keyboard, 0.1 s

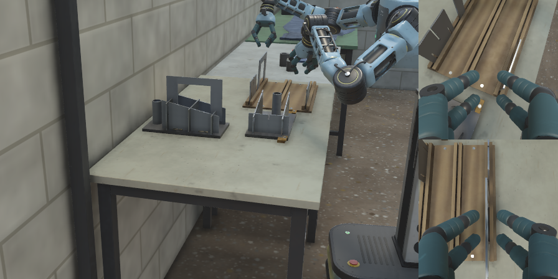R 236 397 2298, -12 88 -46, -97 0 25, 21, tips 19 -19 131, 19 19 131, -19 19 131, -19 -19 131. L 347 430 1960, -8 80 59, 99 1 13, 22, tips 18 19 131, 19 -19 131, -19 -19 131, -19 19 131. Base. Camera 597, 0 35 94, 100 -1 0

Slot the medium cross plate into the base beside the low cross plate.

L> d10 f5 w18 e4
